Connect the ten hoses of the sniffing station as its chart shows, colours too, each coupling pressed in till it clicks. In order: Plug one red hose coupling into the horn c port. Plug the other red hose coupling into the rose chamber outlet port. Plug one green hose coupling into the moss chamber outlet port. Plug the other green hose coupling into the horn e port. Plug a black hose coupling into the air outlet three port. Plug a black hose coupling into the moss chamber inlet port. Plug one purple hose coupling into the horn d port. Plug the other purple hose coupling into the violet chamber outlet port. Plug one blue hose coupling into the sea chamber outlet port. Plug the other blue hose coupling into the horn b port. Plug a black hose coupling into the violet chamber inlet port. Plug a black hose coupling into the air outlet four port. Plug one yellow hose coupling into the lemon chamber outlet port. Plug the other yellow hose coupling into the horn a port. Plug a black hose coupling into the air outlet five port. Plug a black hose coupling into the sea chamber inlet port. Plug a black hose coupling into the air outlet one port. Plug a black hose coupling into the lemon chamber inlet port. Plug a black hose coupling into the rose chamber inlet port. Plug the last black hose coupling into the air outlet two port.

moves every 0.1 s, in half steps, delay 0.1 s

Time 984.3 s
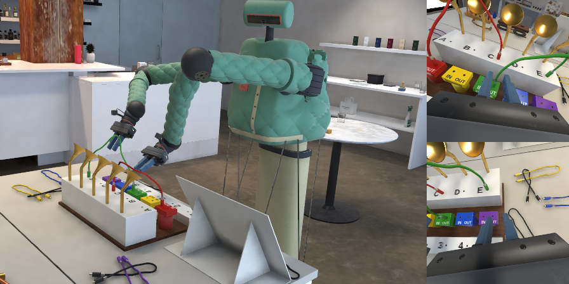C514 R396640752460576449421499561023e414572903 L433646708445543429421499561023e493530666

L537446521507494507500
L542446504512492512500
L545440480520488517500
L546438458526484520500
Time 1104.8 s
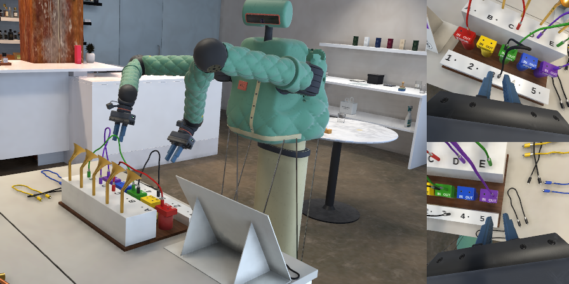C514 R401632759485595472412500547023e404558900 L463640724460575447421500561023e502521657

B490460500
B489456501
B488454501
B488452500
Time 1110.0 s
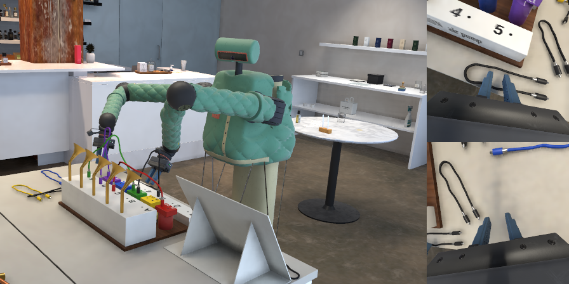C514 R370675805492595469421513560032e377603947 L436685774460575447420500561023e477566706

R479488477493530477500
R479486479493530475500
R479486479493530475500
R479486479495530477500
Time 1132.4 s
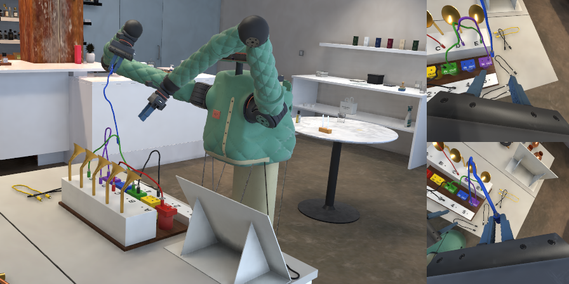C514 R391555773464585462407464507012e367555902 L426605762439577481470500595050e542500700

hold
hold
hold
hold
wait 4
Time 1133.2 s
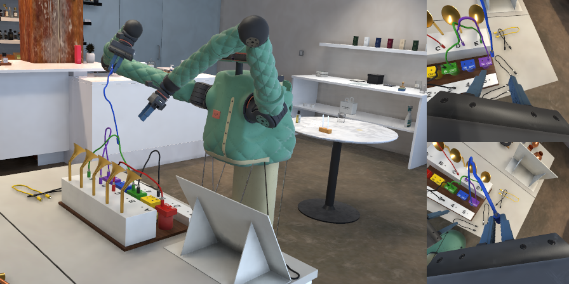C514 R391555773464585462407464507012e367555902 L426605762439577481470500595050e542500700

hold
hold
hold
hold
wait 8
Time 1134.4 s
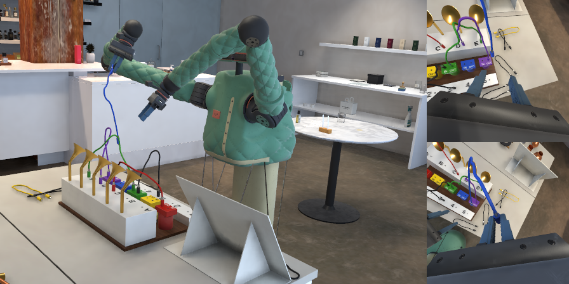C514 R391555773464585462407464507012e367555902 L426605762439577481470500595050e542500700

hold
hold
hold
hold
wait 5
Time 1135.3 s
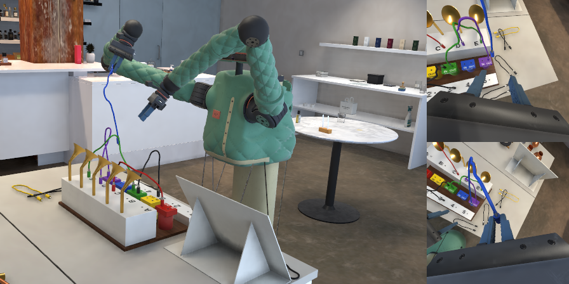C514 R391555773464585462407464507012e366555902 L426605762439577481470500595050e542500700

hold
hold
hold
hold
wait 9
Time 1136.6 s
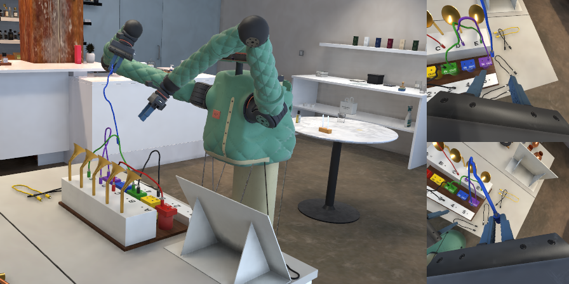C514 R391555773464585462407464507012e367555902 L426605762439577481470500595050e542500700

hold
hold
hold
hold
hold
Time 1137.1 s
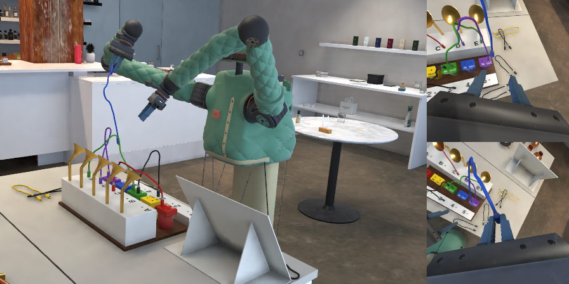C514 R391555773464585462407464507012e367555902 L426605762439577481470500595050e542500700

hold
hold
hold
hold
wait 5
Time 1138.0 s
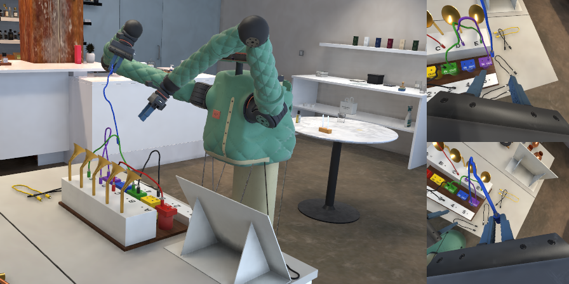C514 R391555773464585462407464507012e366555902 L426605762439577481470500595050e542500700

hold
hold
hold
hold
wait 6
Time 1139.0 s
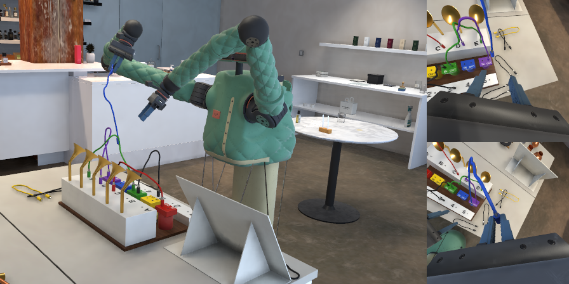C514 R391555773464585462407464507012e367555902 L426605762439577481470500595050e542500700

hold
hold
hold
hold
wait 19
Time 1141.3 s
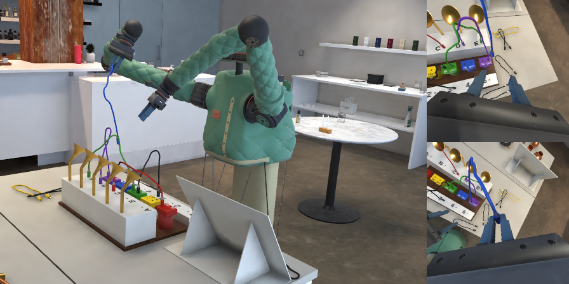C514 R391555773464585462407464507012e367555902 L426605762439577481470500595050e542500700

hold
hold
hold
hold
hold
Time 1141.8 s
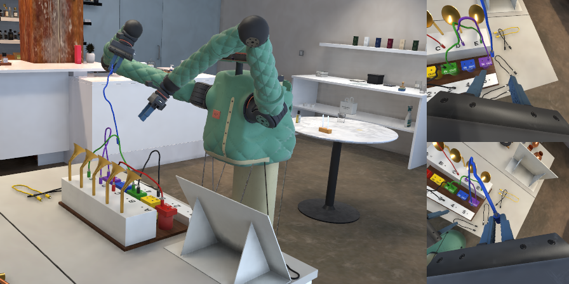C514 R391555773464585462407464507012e367555902 L426605762439577481470500595050e542500700

hold
hold
hold
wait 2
L500502498502500500500
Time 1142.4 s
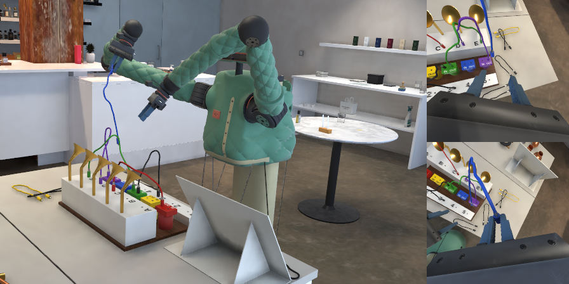C514 R391555773464585462407464507012e367555902 L426605762439577481470500595050e542500700

L497510495504500501500
L489522488506500499500
L482534483508500497500
L473550476513502496500e468548469
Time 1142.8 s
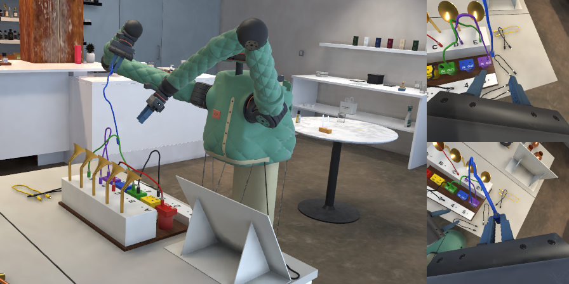C514 R391555773464585462407464507012e366555902 L424609760439578483470497595050e541503698

L469560474515502494500
L468560471515500496500
L467556473513500496500
L465548475511500495500
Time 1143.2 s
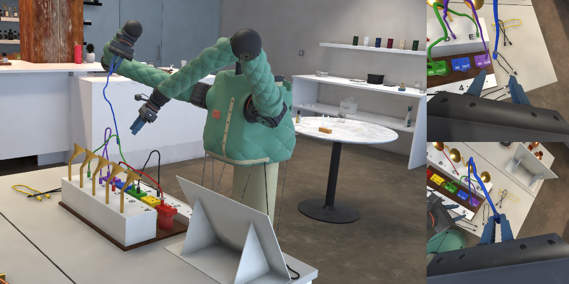C514 R391556773464585462407464507012e366555902 L417621755442581491470489595050e536512692

L465536479510500497500e466542485
L462522483e469530494
L462512485e468524498
L465506487500502500500e470520500
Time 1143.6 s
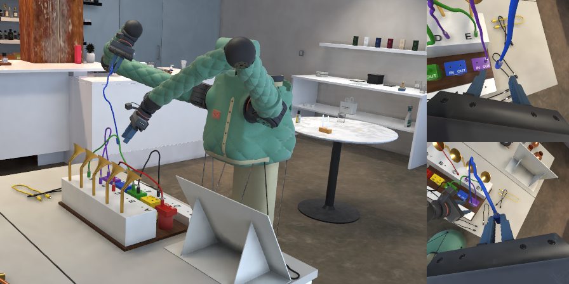C514 R391556773464585462407464507012e367555902 L409628751444583496470484594050e530520689

L473502490e474516500
L483500492e480512501
L491498495
hold
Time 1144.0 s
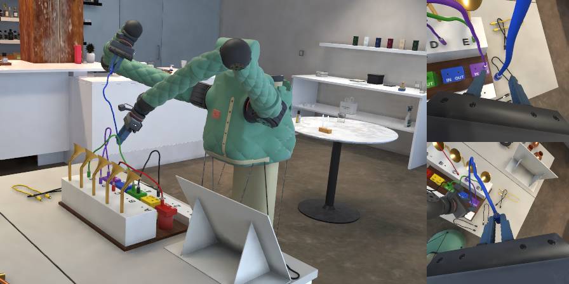C514 R391556773464585462407464507012e367554902 L403629748444583496471484594050e526522689

hold
hold
hold
hold
hold
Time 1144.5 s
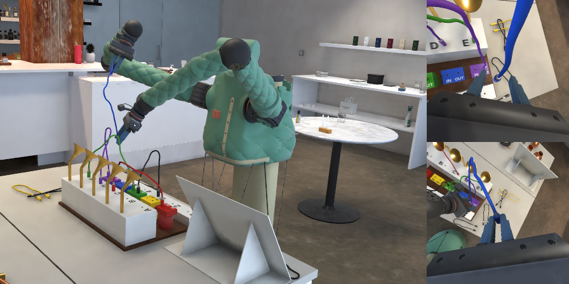C514 R391555773464585462407464507012e367554902 L403629748444583496471484594050e526522689

hold
hold
hold
hold
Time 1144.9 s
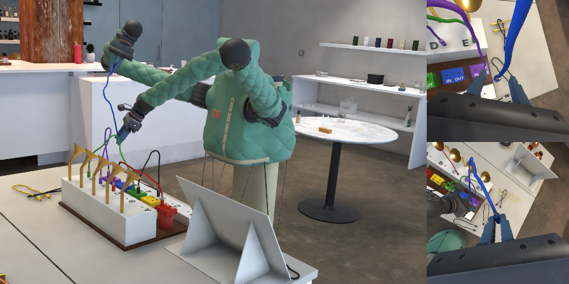C514 R391556773464585462407464507012e367554902 L403629748444583496471484594050e526522689

hold
hold
hold
hold
hold
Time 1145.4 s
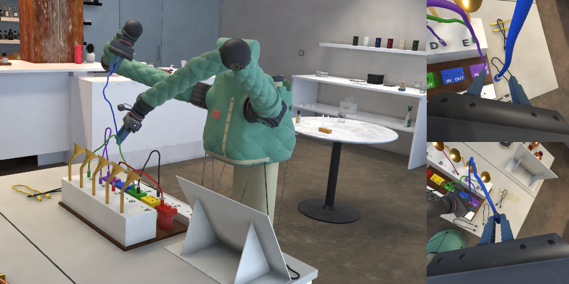C514 R391555773464585462407464507012e366554902 L403629748444583496471484594050e526522689

hold
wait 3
L504498501500500500460
L504498501500500500460
L502498500500500500460
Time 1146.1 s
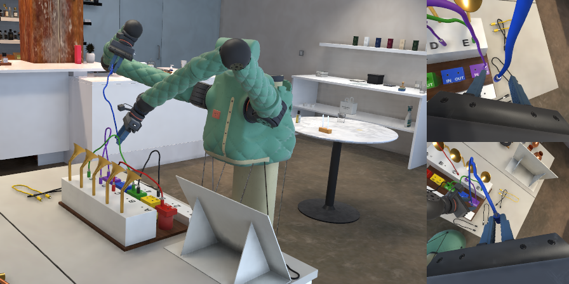C514 R391555773464585462407464507012e366554902 L403629748444583496471484594046e526522689

L502498500500500500465
hold
hold
L504496501
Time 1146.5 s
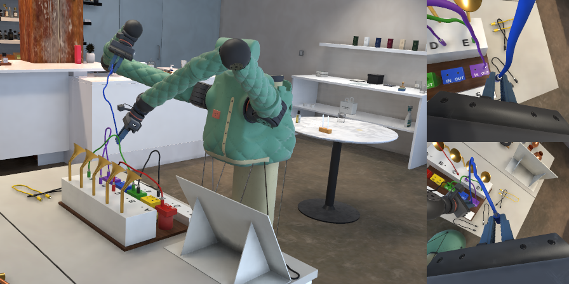C514 R391555773464585462407464507012e367554902 L403629748444583496471485594013e526522689

hold
hold
hold
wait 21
R507500495 L507490495500498500500
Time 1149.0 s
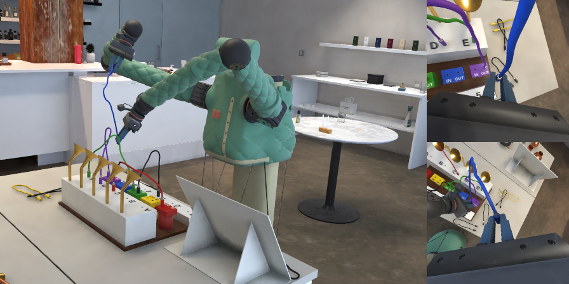C514 R391555773464585462407464507012e366554902 L403629748444583496471485594012e526522689

R508504489500502500500 L512482488500496500500
R511512481 L518468474498494500500
R513516476 L525456463498494500500
R517524466498502500500 L533440452496492499500e551476495
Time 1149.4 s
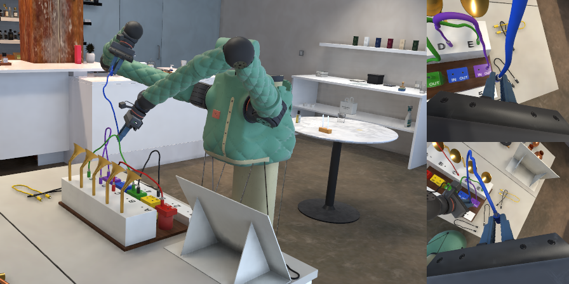C514 R392558771464586463407464508012e366554900 L405625745445583494468485594012e529520689

R520530456498504500500 L538432445496488499500e559472498
R521536452498506500500 L541426435494486499500e565472497
R521534454 L544434433494488499500e566482493
R521536452496504499500 L546442428494488499500e568488489
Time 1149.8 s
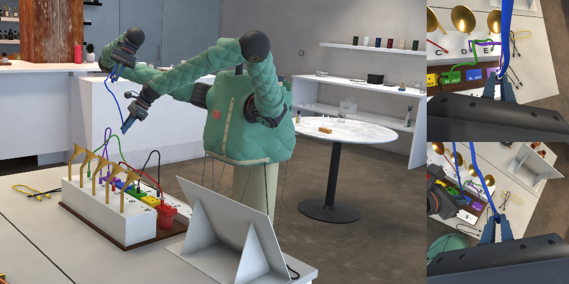C514 R395564762463585463407465511012e365555892 L412612733445583487461488591012e543514688

R521538450496504499500 L551456422496486499500e568504479
R521538450498504500500 L554472417496486499500e569540457
R521538450498504500500 L557488413494488499500e567552453
R521536450498504500500 L557502413494488501500e562550460
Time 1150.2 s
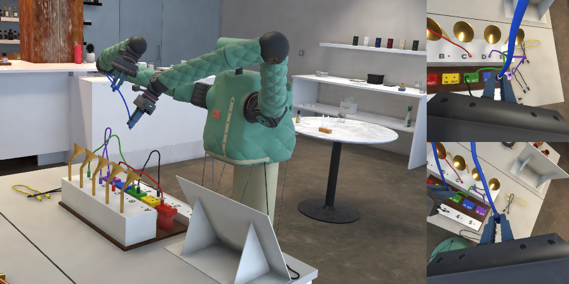C514 R399573752462585462407465514012e364557882 L422604717447583480453491588012e560514684

R521534454498504502500 L554506417494488501500e559562456
R520534456498504502500 L551522422494486501500e549566456
R521536452496504499500 L548540428494486499500e537564463
R519536454496504499500 L541558437494488501500e526576461
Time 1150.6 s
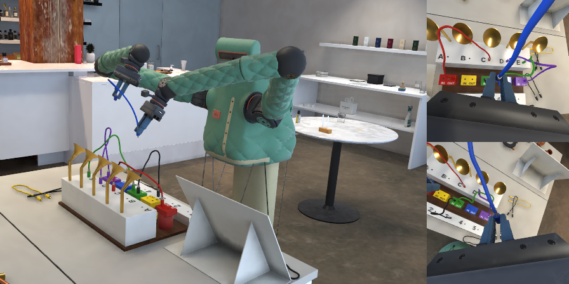C514 R402581742461584462408465518012e365559872 L433608700449581472445494583012e574525675

R516536456498504500500 L538572445494488501500e518582460
R519536454498504500500 L536580446494486501500e513576465
R521536454496506499500 L533580448494486501500e511586465
R521536454 L525578449494488501500e506584469
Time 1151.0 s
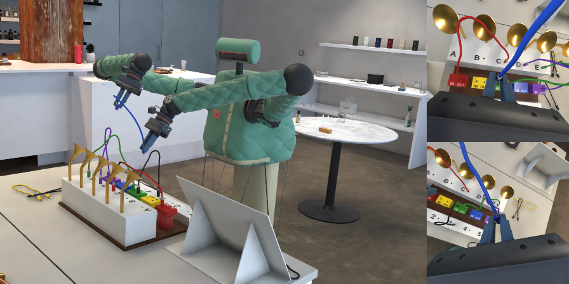C514 R406589732460584463408466521012e365561861 L441623687452580464438497578012e581539669

R519536454496504499500 L517574450496490501500e497564477
R518536456498504500500 L501568452496494501500e482544485
R516534458498504500500 L484560453496494501500
R516534460496504499500 L468550455
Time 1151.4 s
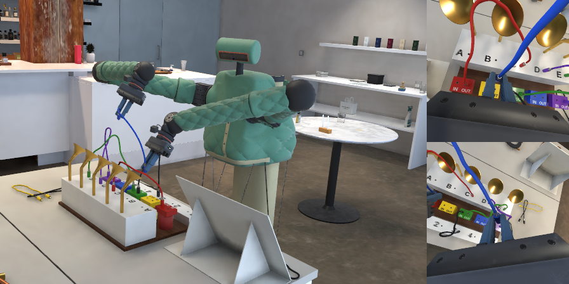C514 R410597722459583463409466524012e367564851 L443639676453578459433499574012e583552664

R516536460496504499500 L457546458
R515528466 L455542459500500500500
R514520472498502500500 L459540464e444520496
R508512483498502500500 L469530474
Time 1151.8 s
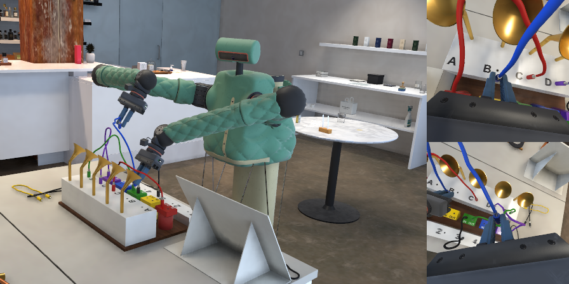C514 R413604713458583462410467527012e369567841 L434649667454578458432499573012e575558662

R505508491 L478524483
L485514492
R502498500 L491508495
hold
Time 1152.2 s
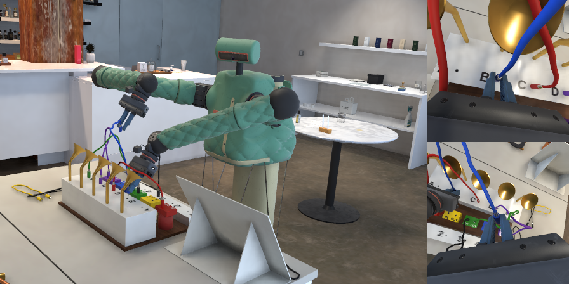C514 R414606711458583462410467528012e370568838 L430654663454578458432499573012e569560662

L500500502
hold
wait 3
R499496506 L499496504
R497496508 L497494506
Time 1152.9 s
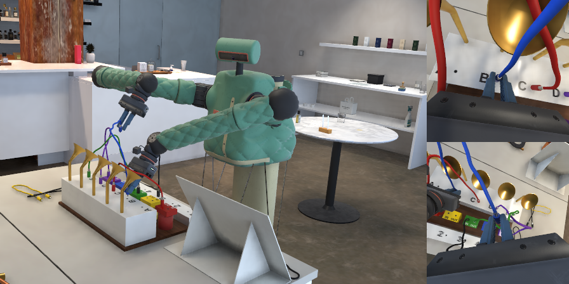C514 R414606711458583462410467528012e370568838 L430655663454578458432499573012e569561662

hold
L499496504
hold
hold
hold
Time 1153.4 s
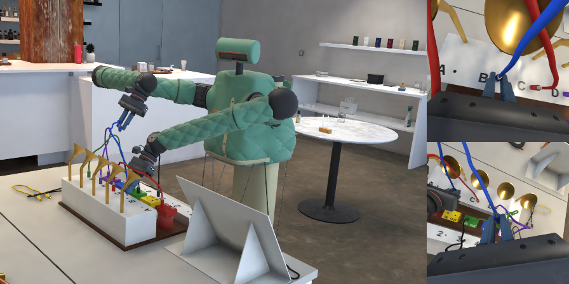C514 R413606711458583462410467528012e370568839 L429655663454578458432499573012e568560662

hold
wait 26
L500498502
L500502500498500502500
L500504500
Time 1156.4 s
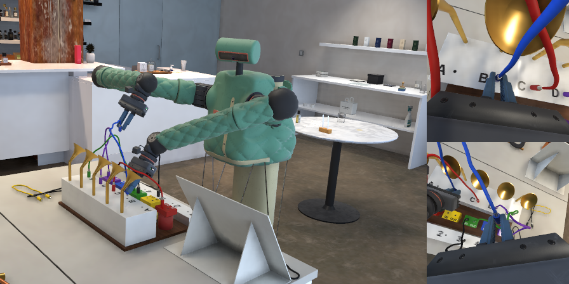C514 R413606711458583462410467528012e370568839 L429655663454578458432499573012e568560662

L500506500498502502500
L500508502
L500510502
L499508504
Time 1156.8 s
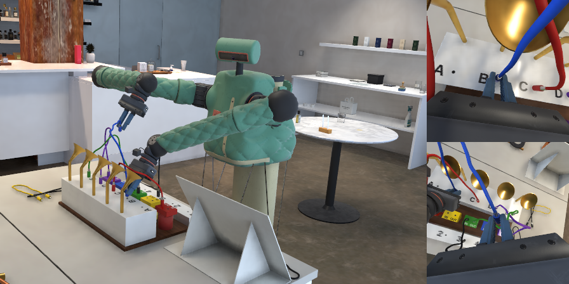C514 R413606711458583462410467528012e370568839 L429657662453577458433499574012e568562661

L500508502
L500510502
L500512502e486522496
L500514502e489534494
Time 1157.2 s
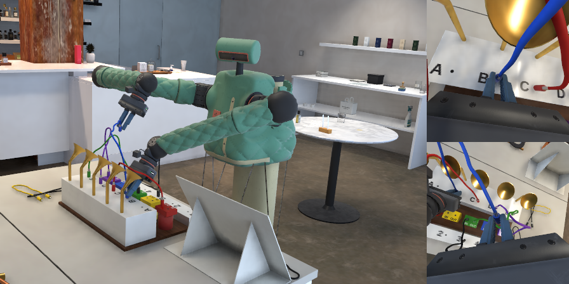C514 R413606711458583462410467528012e370568839 L429658662452577457433500574012e568563661

L500518502e493540493
Le491536495
L500506502
L500502502
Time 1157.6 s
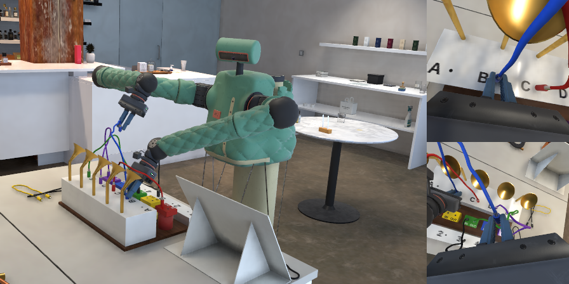C514 R413606711458583462410467528012e370569839 L429660663452576457433500574012e569568660

L500496502
hold
R501496504 L500498502
hold
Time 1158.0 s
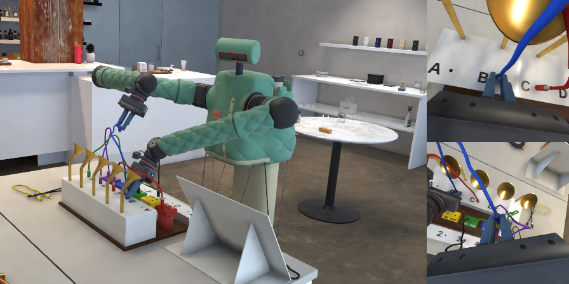C514 R413606711458583462410467528012e370569839 L429660663453577458433499574012e569568660

hold
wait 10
L500498502500500500514
L502498502500500500511
L502494502
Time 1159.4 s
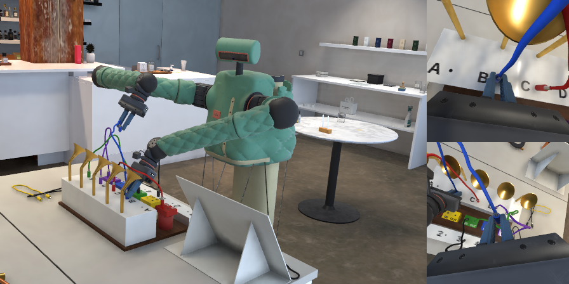C514 R413606711458583462410467528012e370568839 L429660663452577458433499574012e569568660

R501502506498502500500 L503486506
R503508510496504499500 L507474511
R505524519492506499500 L514462516
R511540526488510496500 L519450521
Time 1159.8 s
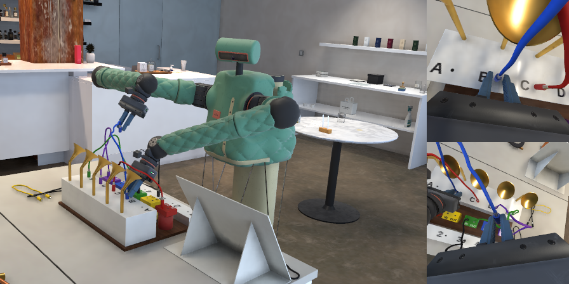C514 R413607712458582462410468529012e369569839 L430658663453577458433499574023e571567660

R511560534483514494500 L527446526
R515574540479516493500 L534444533
R514582544477516491500 L541444542e525476506
R516580543477516491500 L548446547
